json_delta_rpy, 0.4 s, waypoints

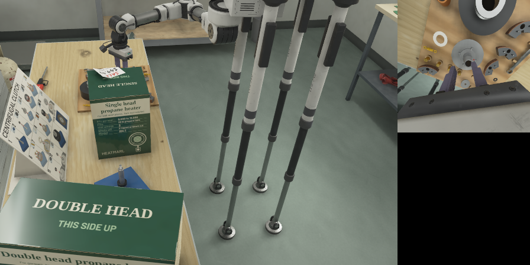R 666 -177 124, 0 1 -100, 72 -69 0, 35. Base. Camera 556 1378 1035, -14 -76 -64, -99 13 6

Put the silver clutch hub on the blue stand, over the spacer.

{"arm": {"position": {"x": 0.8, "y": -13.7, "z": -21.4}, "rotation": {"roll": -0.5, "pitch": 0.1, "yaw": 2.0}}, "base": {"forward": 0.1, "left": -0.1, "turn_left": 0.0}}
